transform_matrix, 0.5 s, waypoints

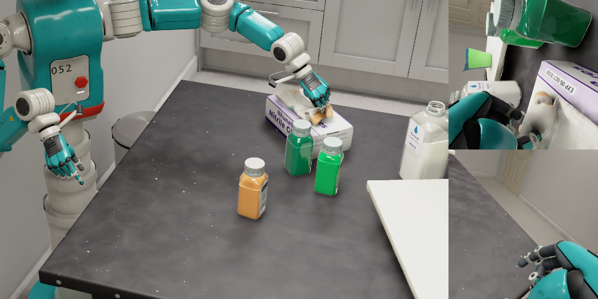R 377 -82 102, 17 47 -86, 94 -34 0, 24, tips 10 7 82, 10 54 83, 4 29 49, -6 27 43, -14 26 39. L 365 510 97, 1 44 -90, -100 3 0, 0, tips 10 -25 81, 11 -38 81, 5 -29 44, -6 -28 39, -14 -26 36. Camera 1472 -399 888, -72 43 -54, 49 87 3
right matrix: 0.296 0.940 0.172 0.377 0.812 -0.342 0.472 -0.082 0.503 0.000 -0.864 0.102; gripper: 0.024; thumb: 0.010 0.007 0.082; index: 0.010 0.054 0.083; middle: 0.004 0.029 0.049; ring: -0.006 0.027 0.043; little: -0.014 0.026 0.039
left matrix: -0.026 -1.000 0.014 0.365 -0.900 0.030 0.435 0.510 -0.436 -0.002 -0.900 0.097; gripper: 0.000; thumb: 0.010 -0.025 0.081; index: 0.011 -0.038 0.081; middle: 0.005 -0.029 0.044; ring: -0.006 -0.028 0.039; little: -0.014 -0.026 0.036

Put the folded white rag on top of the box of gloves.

right matrix: 0.296 0.940 0.171 0.377 0.811 -0.342 0.474 -0.082 0.504 -0.001 -0.864 0.102; gripper: 0.025; middle: 0.004 0.029 0.050; little: -0.014 0.026 0.040
left matrix: -0.026 -1.000 0.015 0.372 -0.900 0.030 0.436 0.510 -0.436 -0.002 -0.900 0.082; gripper: 0.001; thumb: 0.010 -0.027 0.080; index: 0.011 -0.035 0.081; middle: 0.005 -0.029 0.045; ring: -0.007 -0.027 0.040; little: -0.013 -0.026 0.036
